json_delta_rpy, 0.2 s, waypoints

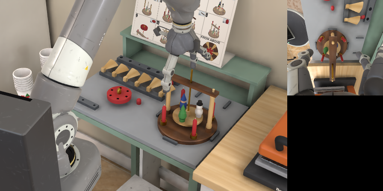R 632 -164 214, 5 -2 -100, 96 -28 6, 139, tips 0 -83 177, 30 125 157, 0 79 179, -30 125 157. Camera -658 -502 1095, 76 28 -59, 35 -94 2

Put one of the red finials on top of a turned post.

{"arm": {"position": {"x": 1.4, "y": 4.2, "z": 8.0}, "rotation": {"roll": 0.5, "pitch": 0.1, "yaw": -2.0}, "grip": 0.81, "thumb": {"thumb_x": 0.0, "thumb_y": 8.0, "thumb_z": -1.0}, "index": {"index_x": 0.0, "index_y": -0.1, "index_z": 0.1}, "middle": {"middle_x": 0.0, "middle_y": -10.0, "middle_z": -1.0}, "ring": {"ring_x": 0.0, "ring_y": 0.4, "ring_z": -0.4}}}
